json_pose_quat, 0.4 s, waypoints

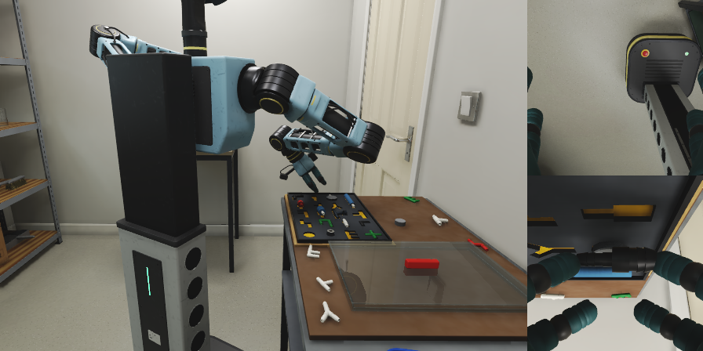R 396 -239 64, 32 -55 -77, 86 51 -1, 43, tips 19 -29 113, 19 30 114, -19 21 111, -19 -20 111. L 368 300 254, 0 0 -100, 0 -100 0, 112, tips 19 66 131, 19 -66 131, -19 -66 131, -19 66 131. Base. Camera -645 -620 430, 83 49 -29, 51 -86 1
{"right": {"position": [0.396, -0.239, 0.064], "rotation": [0.290, 0.466, 0.818, -0.171], "gripper": 0.043, "thumb": [0.019, -0.029, 0.113], "index": [0.019, 0.030, 0.114], "middle": [-0.019, 0.021, 0.111], "ring": [-0.019, -0.020, 0.111]}, "left": {"position": [0.368, 0.300, 0.254], "rotation": [0.001, 1.000, 0.000, -0.001], "gripper": 0.112, "thumb": [0.019, 0.066, 0.131], "index": [0.019, -0.066, 0.131], "middle": [-0.019, -0.066, 0.131], "ring": [-0.019, 0.066, 0.131]}, "base": [0.000, 0.000, 0.000]}

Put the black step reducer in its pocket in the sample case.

{"right": {"position": [0.397, -0.238, 0.060], "rotation": [0.291, 0.462, 0.821, -0.165], "gripper": 0.028, "thumb": [0.019, -0.023, 0.111], "index": [0.019, 0.021, 0.111], "middle": [-0.019, 0.020, 0.111]}}
